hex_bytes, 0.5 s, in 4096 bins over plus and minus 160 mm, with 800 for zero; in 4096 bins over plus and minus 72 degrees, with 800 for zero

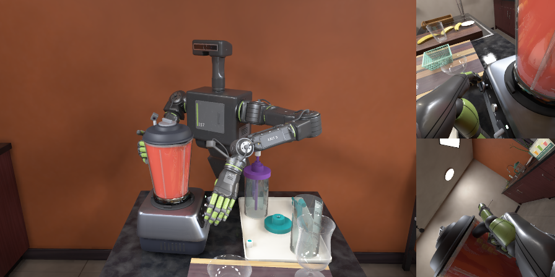R -166 375 1052, 61 -18 -77, -79 -4 -61, 0, tips 67 94 79, 22 40 64, 5 39 55, -12 38 56, -29 45 69. L -2 564 984, -43 90 9, 12 -4 99, 96, tips 15 27 114, 21 -121 114, 4 -123 115, -12 -123 111, -28 -118 92. Base. Camera 1604, 0 31 95, 100 1 0

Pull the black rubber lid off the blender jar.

800800800800800800FFF8008008008008008008008008008008008008008008008057FB80F80080080000080774786480188D8698008A986C8018A68668088A2882800800800
